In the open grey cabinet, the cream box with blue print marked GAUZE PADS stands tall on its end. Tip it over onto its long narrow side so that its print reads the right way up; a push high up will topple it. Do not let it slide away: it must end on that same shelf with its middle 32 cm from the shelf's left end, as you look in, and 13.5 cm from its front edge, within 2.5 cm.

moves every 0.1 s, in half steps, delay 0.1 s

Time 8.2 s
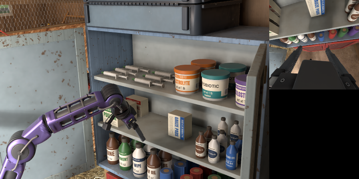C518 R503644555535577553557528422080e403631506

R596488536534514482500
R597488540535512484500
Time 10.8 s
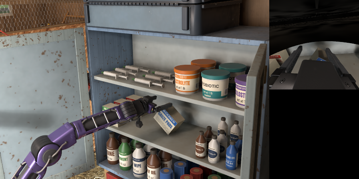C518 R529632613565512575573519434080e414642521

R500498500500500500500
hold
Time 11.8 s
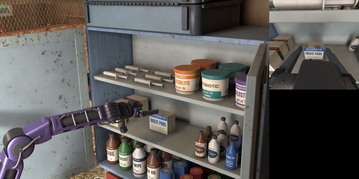C518 R509634592562529573574507434080e388625506

R434520426474496505500
R459514456484498504500
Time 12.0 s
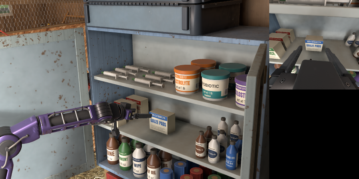C518 R501636583561537571575502434080e380622502

R489506487
R502504500
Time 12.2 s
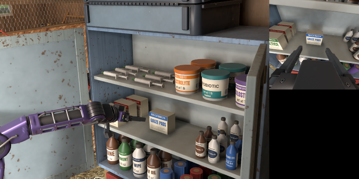C518 R497638580560540569576500435080e379622501

hold
hold
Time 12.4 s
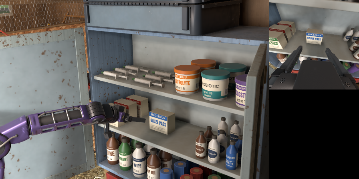C518 R497638580560540569576500435080e379622501

hold
hold
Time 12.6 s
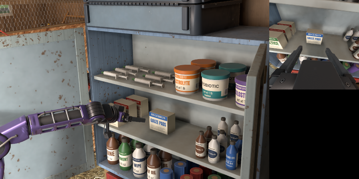C518 R497638580560540569576500435080e379622501

hold
hold
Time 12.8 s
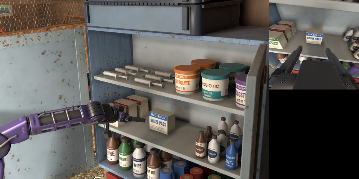C518 R497638580560540569576500435080e379622501

hold
hold
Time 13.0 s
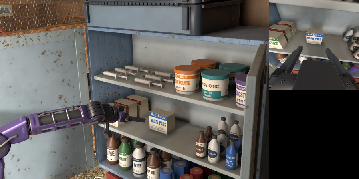C518 R497638580560540569576500435080e379622501

hold
hold
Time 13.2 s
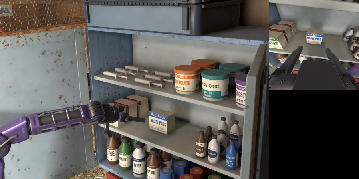C518 R497638580560540569576500435080e379622501

done
